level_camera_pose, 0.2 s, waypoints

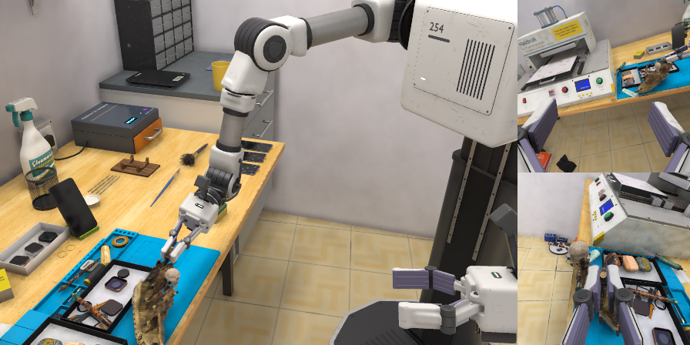R -167 571 706, -40 24 -88, -90 -28 33, 6. L 164 385 400, -97 15 18, 22 35 91, 96. Camera 718, 0 48 87, 100 -1 0
R458643427460524412410472533006 L541596350403515518522535591096

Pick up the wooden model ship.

R458643426460524412410472533034 L540597351403515518522535591056
